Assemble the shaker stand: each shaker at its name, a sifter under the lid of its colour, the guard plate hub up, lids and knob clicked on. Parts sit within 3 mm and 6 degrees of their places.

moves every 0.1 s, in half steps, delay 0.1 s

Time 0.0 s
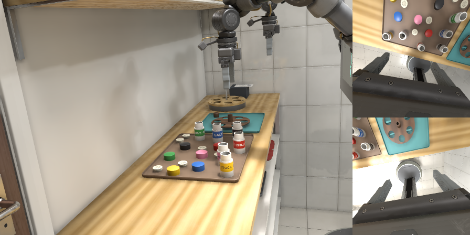C516 R603544642500600500528500596110e668456662 L542557542500600500528500596110e591482502

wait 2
R500502500e495494503 L500502500e497496497
Re490486506 Le493492494
Re486478507 Le490486491
Re482474506 Le486484489
Re480470508 Le486482489
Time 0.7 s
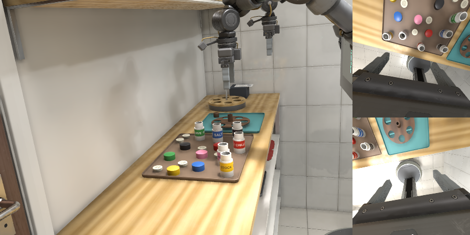C516 R603544642500600500528500596110e667453663 L542557542500600500528500596110e590480501

Re478470507 Le486480489
Re478470507 Le486480491
Re480472506 Le488482491
Re483478504 L500498500e489484493
R500498500e489484504 L500498500e493488494
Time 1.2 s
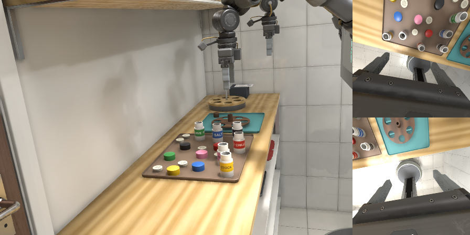C516 R603544642500600500528500596110e661446665 L542557542500600500528500596110e587475499

Re493490503 Le497492497
hold
hold
L500500498
L502506484
L502514466
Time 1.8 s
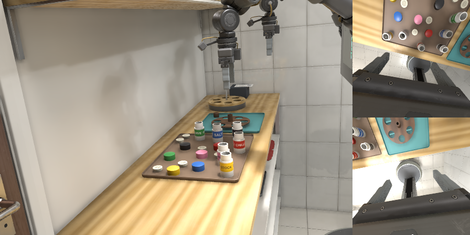C516 R603544642500600500528500596110e659443665 L542557542500600500528500596110e586473498

L502526437
L501536414e503536425
L503544400
L503546398
L503544400
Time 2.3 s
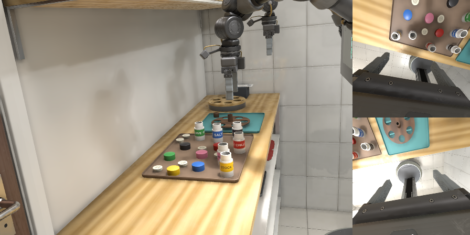C516 R603544642500600500528500596110e659443665 L542564525500600500528500596110e587480484

L504542402
L504542402
L502542404
L502542404
L503540408
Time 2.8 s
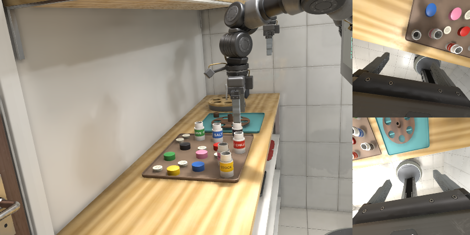C516 R603544642500600500528500596110e659443665 L543576500500600500528500596110e592489466

L503532425
L503526441
R501500502 L501516459
L502510476
L500504490
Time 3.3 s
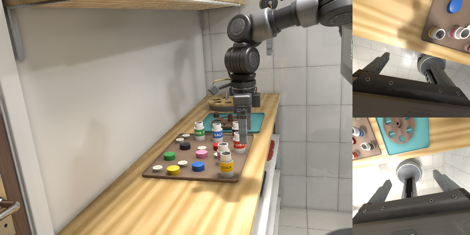C516 R603544642500600500528500596110e659443665 L543584481500600500528500596110e596497456

L501502496
hold
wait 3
R500500500500502500500
R500502500500506500500
R498502501500510500500
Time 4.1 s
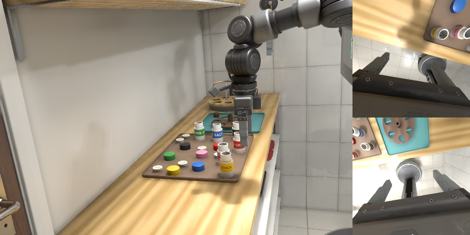C516 R603544642500600500529500596110e659443665 L543584480500600500528500596110e597497455

R498504501498514501500
R498506501498518501500
R498508501498524501500
R495508503498528501500
R493510503498532501500
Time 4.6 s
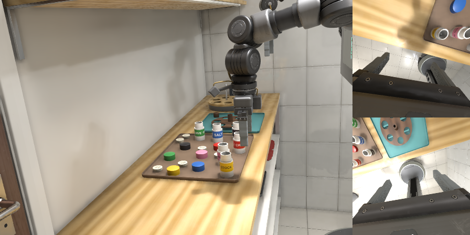C516 R603545642499600499542501591110e658444667 L543584480500600500528500596110e597497455

R493512503498536501500
R493512503498540501500
R493512504496544501500
R493514504495548503500
R491516504495550503500
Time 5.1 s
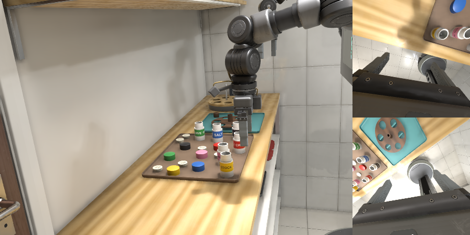C516 R601548643497600497569504572110e656447671 L543584480500600500528500596110e597497455

R491518504494554501500
R490518506494558501500
R490518508494562501500
R490520508492564500500e484524533
R490520508492568500500e483526537
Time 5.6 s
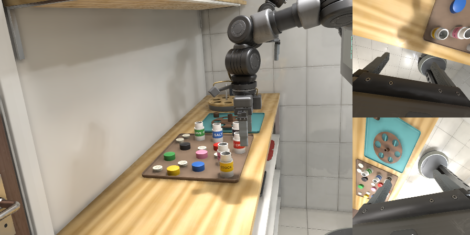C516 R598553644494600494595508530110e653451677 L543584480500600500528500596110e597497455

R489522510492572500500e486526534
R489522510490574500500
R489522510488576499500
R489522510488578497500
R489524512488580497500
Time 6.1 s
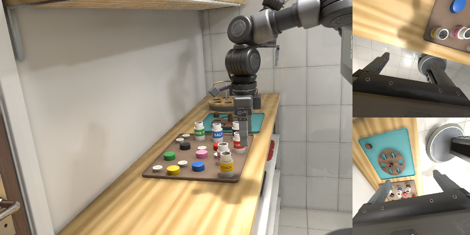C516 R596558646490599491594507466110e649458686 L543584480500600500528500596110e597497455

R491526514488582497500e488534534
R491526514486584497500e489536537
R492526517486584497500e490534535
R492524517486586497500e493532531
R492526517484588496500e492534533 L500500500
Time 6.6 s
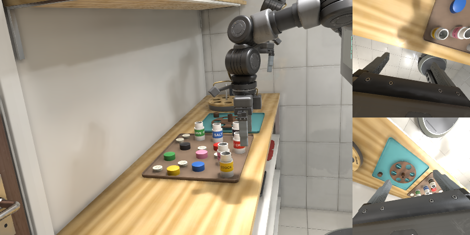C516 R593565650485598489546497411110e646466694 L543584480500600500528500596110e597497455

R494526517482586496500e495536532
R493526521482588496500e497536532
R495528521482588496500e497538530
R495526521482588496500e497538530
R497526522482588496500e498536528
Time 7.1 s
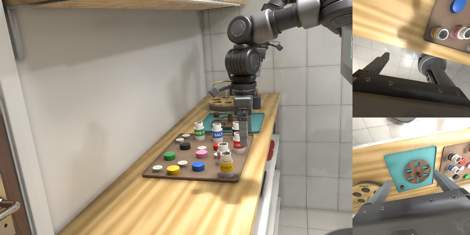C516 R591572655479597488469482406110e645475702 L543584480500600500528500596110e597497455

R497526524481588495500e500538529
R498526524481586495500e502538527
R498526526482584496500e502536525
R500526525482582496500e501536523
R500524525482582498500e503534523
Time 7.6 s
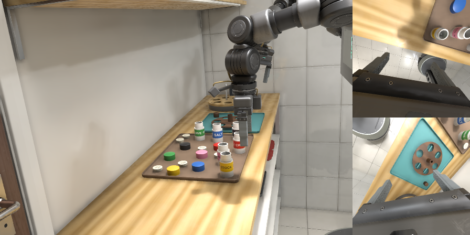C516 R590579661475596490413473459110e645485709 L543584480500600500528500596110e597497455

R502524525482580498500e507534524
R502524527482578498500e507532522
R504524528482576498500e509532523
R504520526482572500500e510530521
R505522524482570500500e510530521
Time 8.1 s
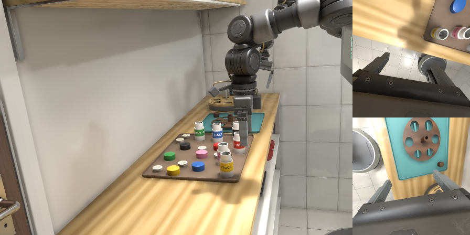C516 R591585668471596494408474530110e646494715 L543584480500600500528500596110e597497455

R505520524484568500500e508528518
R507518524485564501500e509528516
R507518524485562501500
R507518524485558501500
R505516522485554501500
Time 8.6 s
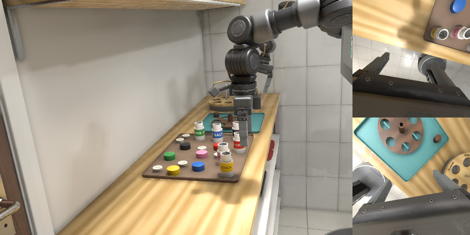C516 R592590674468595498442482579110e649501720 L543584480500600500528500596110e597497455

R506514520487550501500
R506514520489546502500e509522512
R506512518489542502500
R507512516489538502500
R507510514491534502500
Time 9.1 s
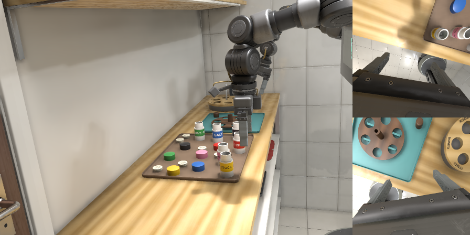C516 R594594679467594502482492598110e651506723 L543584480500600500528500596110e597497455

R505508513493530503500
R504506511493526503500
R504506509496522501500
R504506507496516501500
R503504505498512501500
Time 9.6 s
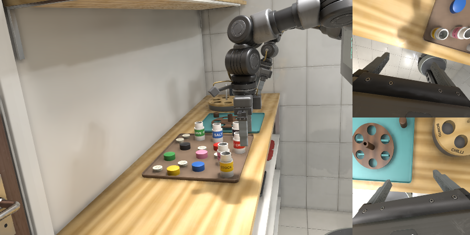C516 R595596682466594504508498600110e653508724 L543584480500600500528500596110e597497455

R501502502498508500500
hold
R500500500
hold
hold
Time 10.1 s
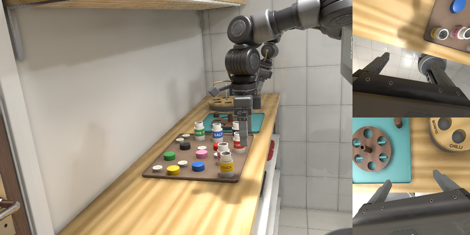C516 R595596683466594505514500599110e653509724 L543584480500600500528500596110e597497455

B499500502
B497500509
B494500520
L503500497 B491500532
B487500542
R501498496 L503500495 B484499552
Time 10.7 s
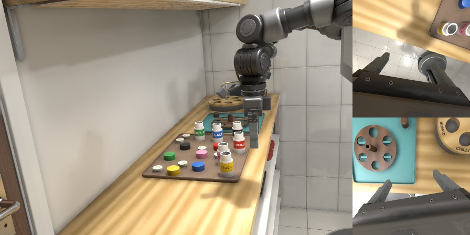C516 R592597677466594503509500600110e648509721 L550584472500600500523500597110e605497450

B482499559
R500498498 L504498499 B480499567
B478499571
L502498499 B476498578
B475498582
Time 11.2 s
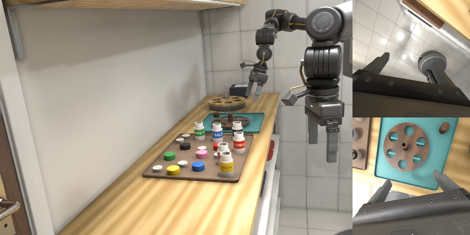C516 R581597650467594496487500599110e626509705 L587584440500600500501500600110e645497431

R502498499 B474498582
B474498581
B475498581
B476498579
B477498574
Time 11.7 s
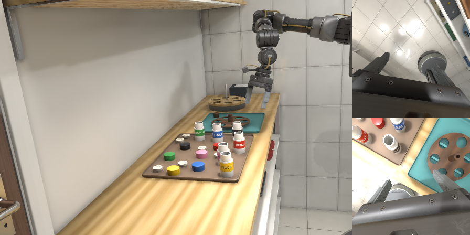C516 R578596610469594486458500591110e604509676 L646584411500600500472500596110e704497420

B479498569
L500500502 B481499562
B483499552
R497502503 L495498503 B486499544
L495498503 B489499536
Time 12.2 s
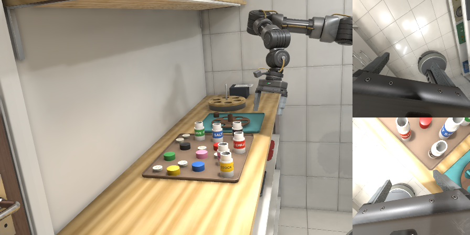C516 R584596579473594479437500578110e593509649 L697585402500600500450500586110e751497425

B493499525
R498502501 L496502499 B496499514
R497502503 L494500499 B501499504
B508499499
B518499497
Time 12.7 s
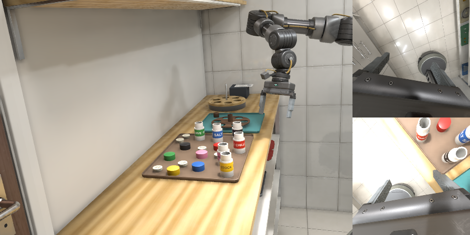C516 R587596569475594477431500573110e591509640 L714584402500600500443500582110e766497428

B529499496
B540500496
B548500496
B556500493
L498502500 B562499489
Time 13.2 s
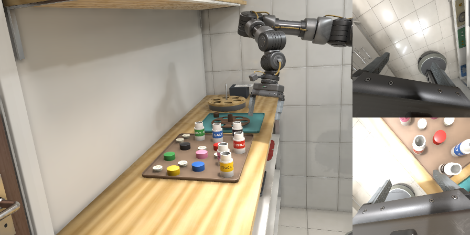C516 R573596564475594477433500574110e578509634 L696584393500600500444500583110e749497418

B566499489
B568499489
B571499489
B571499488
B567499489
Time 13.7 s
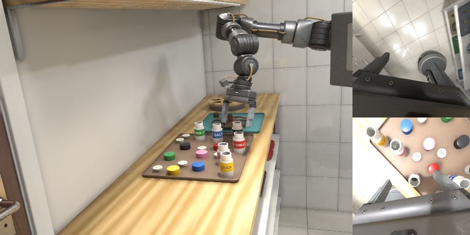C516 R544596552474594478436500577110e552509622 L658584376500600500448500586110e712497399

B564499489
B558500491
B552500492
B543500493
B534500493
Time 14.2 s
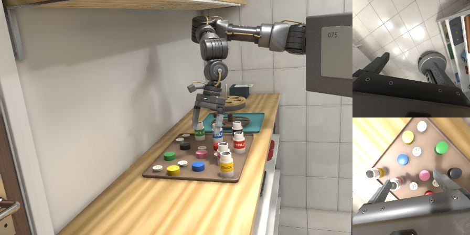C516 R515597541473594480439500579110e527509611 L623585361500600500452500588110e678497382

B524500496
B513500497
B505500496
B500500488
B499500475
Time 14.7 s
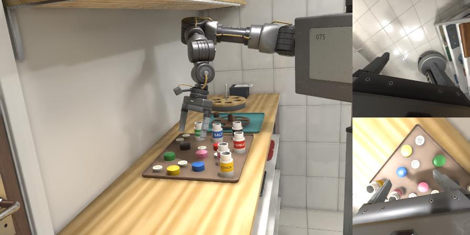C516 R505597537473594480440500580110e518509608 L611585356500600500453500588110e666497376

L498498501 B500500461
R497502505 L493498503 B500500450
L493498504 B500500441
L497498503 B500500433
B500500427
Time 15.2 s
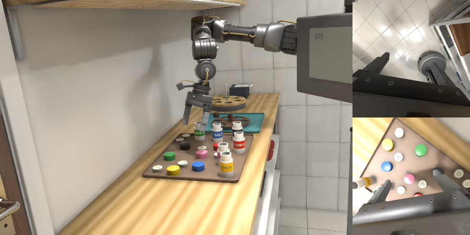C516 R508597559470594484452500588110e530509627 L586584364500600500466500594110e644497376

B499500423
R500500502500502500500 L500500502 B499500422
B500500421
B500500424
L500500500 B500500429
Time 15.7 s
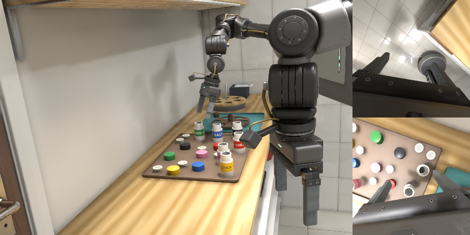C516 R521596598467594493479500598110e561509657 L542584390500600500493500600110e601497385

B500500437
B500500445
L503500497 B500500456
R499500496 B500500468
B500500480
